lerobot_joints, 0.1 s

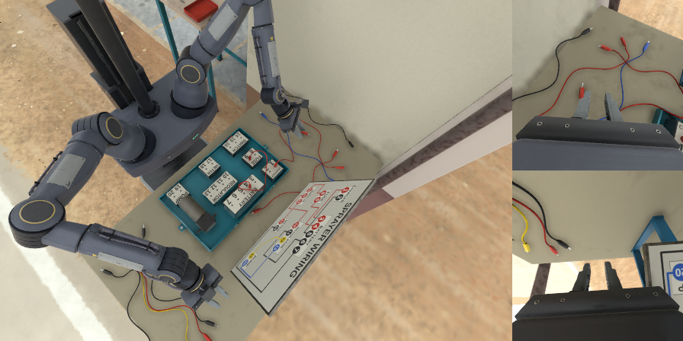R joints 37 54 49 81 -89 35 -140, 697 -285 86, 67 4 -74, -5 100 1, 26. L joints 38 26 27 121 -115 34 -74, 493 361 67, 56 28 -78, 44 -90 0, 26. Torso joints 470. Base. Camera 689 -186 946, -22 31 -93, 73 68 5
{"right_j1.pos": 36.9, "right_j2.pos": 54.3, "right_j3.pos": 48.6, "right_j4.pos": 80.6, "right_j5.pos": -88.9, "right_j6.pos": 35.1, "right_j7.pos": -140.2, "right_grip.pos": 24, "left_j1.pos": 37.8, "left_j2.pos": 26.4, "left_j3.pos": 26.7, "left_j4.pos": 120.9, "left_j5.pos": -115.0, "left_j6.pos": 33.5, "left_j7.pos": -74.3, "left_grip.pos": 24, "t1.pos": 469.9, "forward.pos": 0.0, "left.pos": 0.0, "turn_left.pos": 0.0}

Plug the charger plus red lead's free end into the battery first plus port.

{"right_j1.pos": 36.8, "right_j2.pos": 54.3, "right_j3.pos": 48.6, "right_j4.pos": 80.6, "right_j5.pos": -89.0, "right_j6.pos": 35.1, "right_j7.pos": -140.1, "right_grip.pos": 24, "left_j1.pos": 46.5, "left_j2.pos": 30.9, "left_j3.pos": 29.4, "left_j4.pos": 123.4, "left_j5.pos": -136.4, "left_j6.pos": 38.5, "left_j7.pos": -59.0, "left_grip.pos": 24, "t1.pos": 470.0, "forward.pos": 0.0, "left.pos": 0.0, "turn_left.pos": 0.0}
